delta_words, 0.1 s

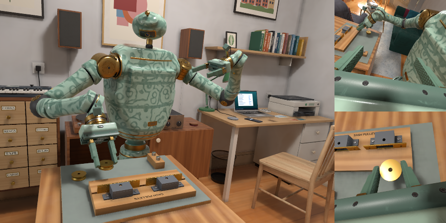R -162 315 673, 39 73 -56, -82 -1 -57, 44. L 160 44 1090, -86 33 -40, -45 -10 89, 110. Camera 403, 2 21 98, 100 -8 0

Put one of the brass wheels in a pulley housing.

R right 28 near 26 cw 1 close 10 L right 0 tipaway 0
